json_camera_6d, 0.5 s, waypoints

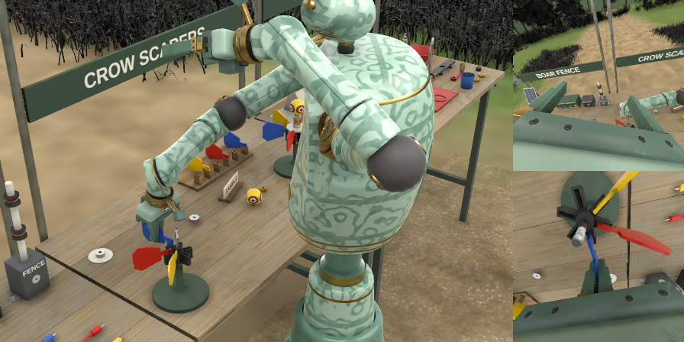R -258 165 1810, -15 78 61, -57 43 -70, 3. L -125 -217 1325, -83 4 56, 56 0 83, 110. Base. Camera 1221, 0 -86 -51
{"right": {"position": [-0.258, 0.165, 1.810], "rotation": [0.808, 0.450, -0.381, -0.570, 0.433, -0.698], "gripper": 0.003}, "left": {"position": [-0.125, -0.217, 1.325], "rotation": [-0.033, -0.999, 0.020, 0.562, -0.002, 0.827], "gripper": 0.110}, "base": [0.000, 0.000, 0.000]}

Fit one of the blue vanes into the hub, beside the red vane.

{"right": {"position": [-0.257, 0.177, 1.817], "rotation": [0.812, 0.433, -0.393, -0.570, 0.435, -0.697], "gripper": 0.000}, "left": {"position": [-0.124, -0.217, 1.325], "rotation": [-0.033, -0.999, 0.020, 0.562, -0.002, 0.827], "gripper": 0.110}, "base": [0.000, 0.000, 0.000]}
